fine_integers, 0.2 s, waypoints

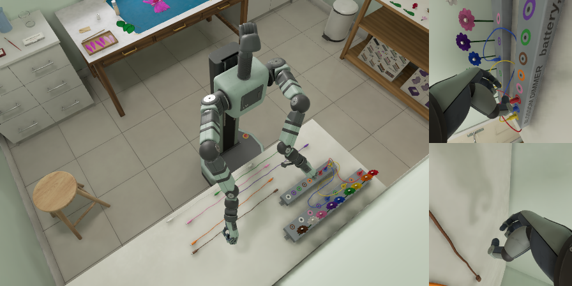R 593 -499 52, 1 -65 -76, 100 1 1, 12, tips 14 22 91, 14 57 91, 5 37 62, -9 34 55. L 584 81 84, 8 64 -76, -99 14 1, 12, tips 14 -22 91, 14 -57 91, 5 -36 62, -9 -34 55. Base. Camera 859 -705 1570, -43 27 -86, 57 82 -3
59298,-49944,5222,17998,18206,-6544,1236,1446,2207,9053,1421,5729,9134,480,3677,6203,-854,3359,5545,58367,8051,8373,-16707,19206,6245,1228,1377,-2181,9080,1423,-5709,9147,479,-3628,6199,-878,-3362,5522,0,0,0

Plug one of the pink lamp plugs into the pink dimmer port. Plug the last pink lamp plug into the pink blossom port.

59400,-49877,5173,18023,18191,-6507,1300,1424,2176,9076,1432,5654,9116,474,3682,6218,-853,3344,5540,58479,8115,8294,-16790,19247,6149,1290,1446,-2224,9118,1412,-5741,9115,473,-3635,6217,-885,-3392,5453,-719,-501,0
